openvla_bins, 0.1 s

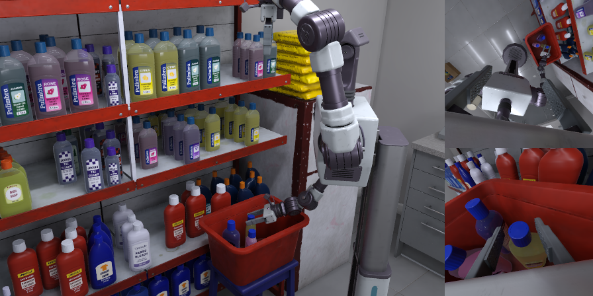R 123 343 2036, -90 32 29, 16 -38 91, 60. L 147 -324 1377, 0 92 38, 14 -38 92, 104. Camera 1915, 0 -92 -38

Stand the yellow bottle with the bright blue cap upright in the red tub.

128 124 126 128 128 128 148 128 128 128 128 128 128 255
